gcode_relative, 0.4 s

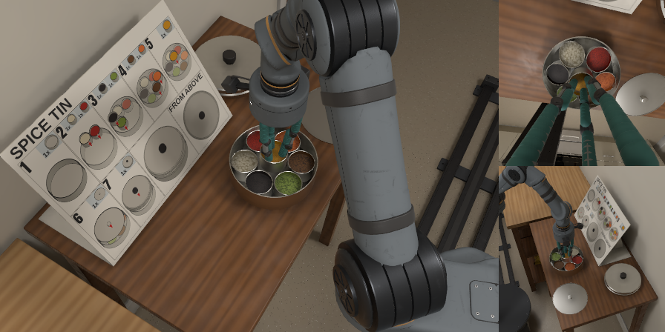R 487 -191 83, 0 0 -100, 79 -61 0, 31. Camera 240 318 914, 27 -46 -85, -86 -52 0

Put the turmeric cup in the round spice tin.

G91 G1 X-0.2 Y0.4 Z-10.0 A0.0 B0.0 C0.0 S30.6
